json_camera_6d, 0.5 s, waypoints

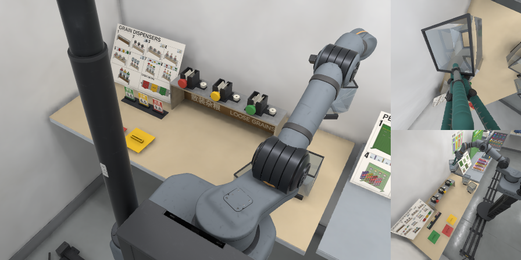R 471 -180 1339, -2 23 97, 53 83 -19, 9. Base. Camera 1164, -1 -72 -69
{"arm": {"position": [0.471, -0.180, 1.339], "rotation": [0.848, -0.512, 0.136, 0.530, 0.827, -0.188], "gripper": 0.009}, "base": [0.000, 0.000, 0.000]}

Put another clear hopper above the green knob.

{"arm": {"position": [0.471, -0.209, 1.311], "rotation": [0.847, -0.516, 0.131, 0.532, 0.826, -0.188], "gripper": 0.000}, "base": [0.000, 0.000, 0.000]}
